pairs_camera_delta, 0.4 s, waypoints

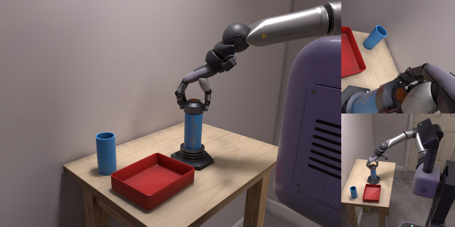R 61 -21 762, -1 95 31, -95 -11 30, 49, tips 13 8 104, 18 70 105, 4 71 106, -10 65 102. Base. Camera 380, 1 -95 -31

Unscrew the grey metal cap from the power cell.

position x=+0 y=-2 z=-1 rotation rx=-0.3 ry=+19.0 rz=+6.2 grip=+13 thumb thumb_x=+0 thumb_y=-7 thumb_z=+0 index index_x=-1 index_y=+8 index_z=+0 middle middle_x=+0 middle_y=+9 middle_z=+0 ring ring_x=+0 ring_y=+12 ring_z=+0 | base forward=+0 left=+0 turn_left=+0.0
